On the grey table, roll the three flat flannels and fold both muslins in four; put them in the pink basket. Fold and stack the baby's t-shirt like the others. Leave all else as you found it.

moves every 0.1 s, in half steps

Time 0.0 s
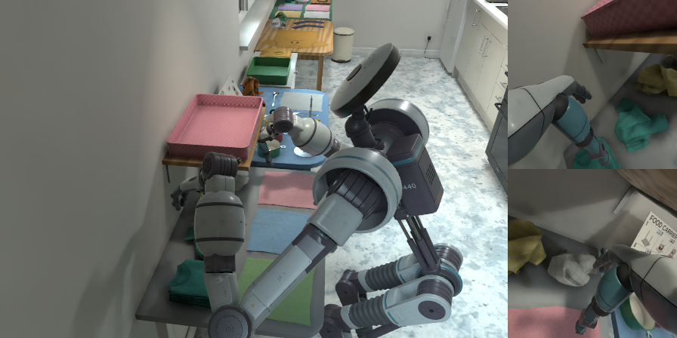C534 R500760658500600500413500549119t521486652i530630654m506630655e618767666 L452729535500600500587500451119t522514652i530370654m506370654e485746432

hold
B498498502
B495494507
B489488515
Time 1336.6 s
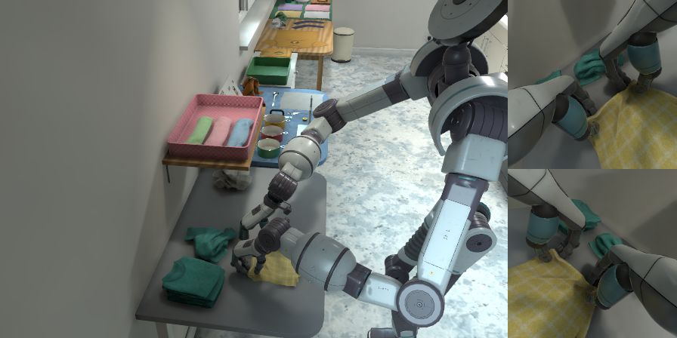C534 R502782548509599492401509489016t521541653i530576655m506577654e578705656 L496782519511599505592492463017t522460653i530423655m506422654e608731440

Rt501514496i500491497m500494498 Lt501484495i499511496m500505498
Rt502523492i499485495m500491497 Lt503475491i499517494m501509497
R500502498t503525489i499484493m501491496 L500502500t503477491i500515494m501509497
Rt503521491i499485494m501493497
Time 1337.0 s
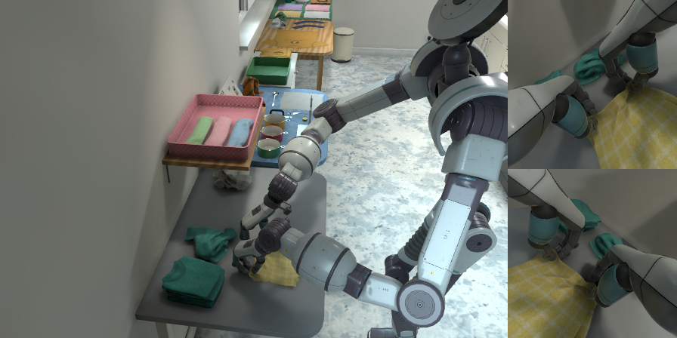C534 R501782548509599492401509489000t522551650i529570653m506571652e578705656 L496782519511599505592492463000t522449650i530430653m506428652e608731440

Rt503521491 Lt503479491i500515494
Rm500494498 Li499516494m500506498
Rt503521491i500483494m500493498 Lt502479491
Rt503522491 Lt502478491i499517494m500506498
Lm500506498
Rt503523490i501482493m500493497 Li498518493
Rt503524490m500492497 Lt502477490m500507497
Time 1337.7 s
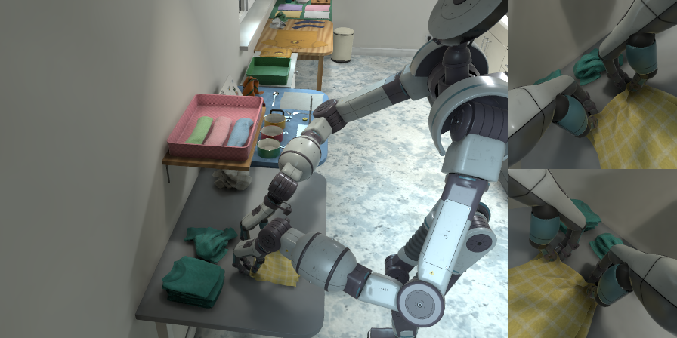C534 R502782548509599492401509489000t522551651i529569654m506569653e578705656 L496782519511599505592492463000t523449651i530429654m506430653e608731440

Lt502476490i499519492
hold
Rt502525489i498481492
Rm501492496 Lm501507497
R500498500 L500498500
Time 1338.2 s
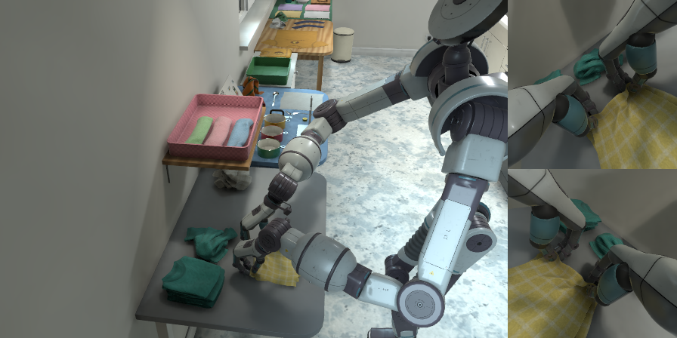C534 R502782548509599492401509489000t523551651i531569654m506569653e578705656 L496782519511599505592492463000t523449651i531429654m506430653e608731440

R502488500500500502500 L502490500
R504478500 L504480500502500502500
R504472498498500504500 L506474500
R504472498e499490512 L508474497502500502500m500507497
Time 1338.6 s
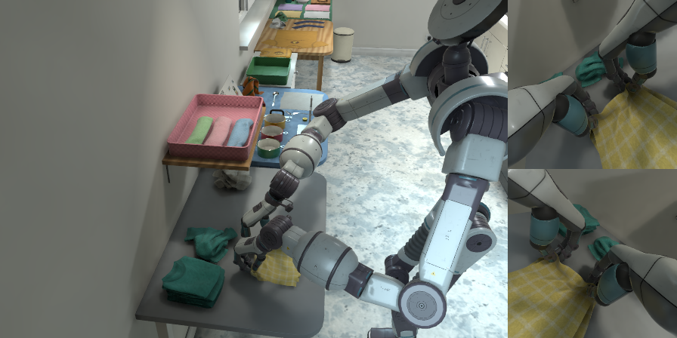C534 R502778548507599491401506489000t523551651i531569654m506569653e578704657 L497778519510599506593493463000t523449651i531429654m507431653e609730439

R506476500498500502500e499490512 L508474497502500502500
R508474499498500502500e499490512 L510474497504500502500
R510472497498500502500 L512472499502500502500
R512468495498500504500 L514472499502500502500t502476489
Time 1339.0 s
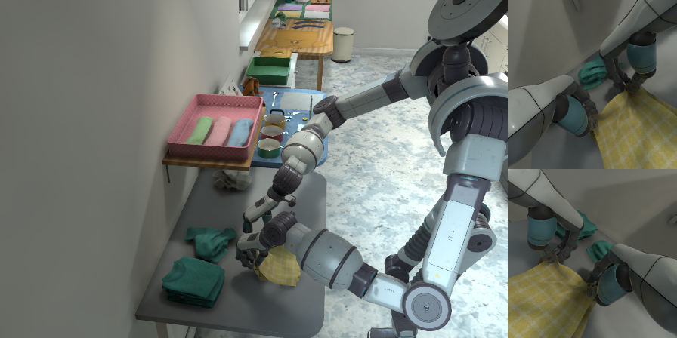C534 R504772547506599490401504489000t523551651i531569654m506569653e578703660 L499773519508599508593495463000t523449651i531429654m506431653e611729436

R514468497 L514468499502500504500
R518470497500500502500 L514468497
R516470497500498502500 L516468497500502504500
R516470497500498504500 L516470497
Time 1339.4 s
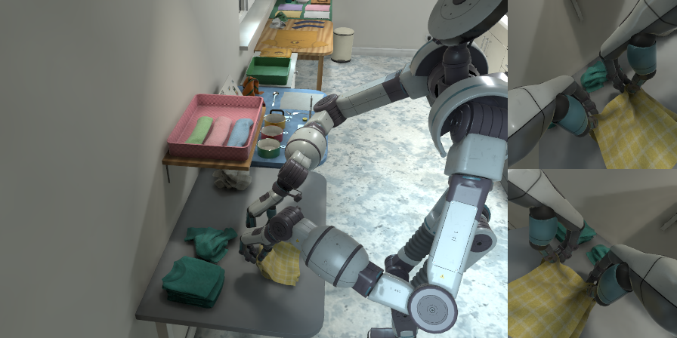C534 R507766547503599490401502489000t523551651i531569654m506569653e578702662 L502766518505599509592499462000t523449651i531429654m506431653e613728433

R516468499e499488512 L518472499502502502500
R516468497500500504500e497488510 L516470499502500502500
R516468497 L516468497502500504500
R518472497500500502500 L516468497
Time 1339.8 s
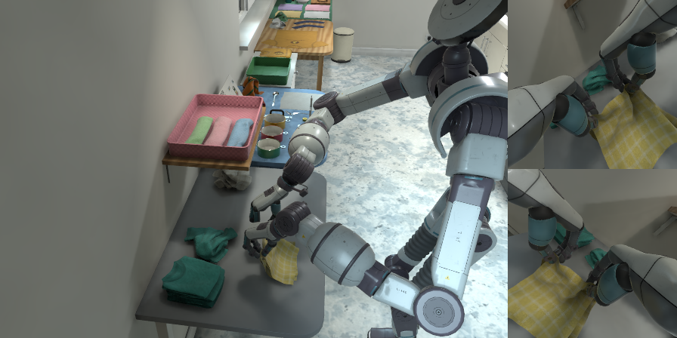C534 R510760546501599490401499489000t523551651i531569654m506569653e578700664 L506760518503599510592501462000t523449651i531429654m506431653e615726430

R516470497500498502500 L516470499500502502500
R516468497500498504500 L516468499500502502500
R516468499 L516468499502500504500e507486481
R516468499498500502500 L514466497502500504500
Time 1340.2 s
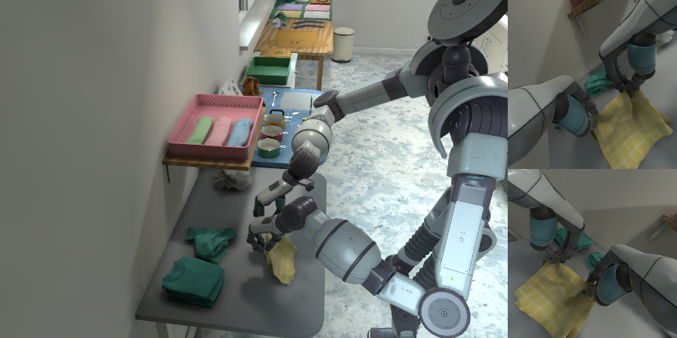C534 R513753546498599490401497488000t523551651i531569654m506569653e578699665 L509753518501599511592504461000t523449651i531429654m506431653e617724427

R512466499500500502500 L512466497
R512466497500500504500e494486506 L512466499502500502500
R510464497 L512466499502500502500
R512464497500500502500 L512464497
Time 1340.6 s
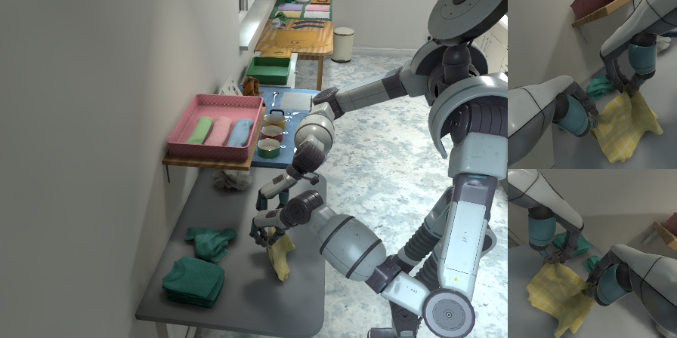C534 R516746546496599489401495488000t523551651i531569654m506569653e578696667 L511746517499599512592505461000t523449651i531429654m506431653e617722424

R512464497498500502500 L510464497500500502500
R512464497500500504500 L510464499500500504500
R510464499500500504500 L510464499
R510462497e492484505 L510462499502500502500
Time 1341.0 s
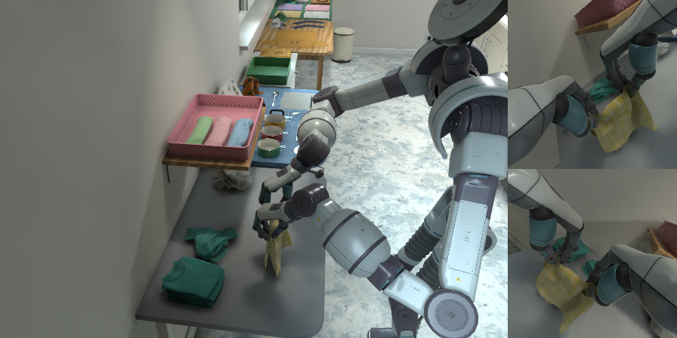C534 R518738545493599489401492488000t523551651i531569654m506569653e577695667 L513738517497599512592507461000t523449651i531429654m506432652e617720422

R510464499500500502500e490482505 L510462499502500504500
R510464497500500502500e492484503 L512464499
R512466497500500502500e494490502 L512466497500502502500
R510466499500500502500e494488502 L508466497502502502500
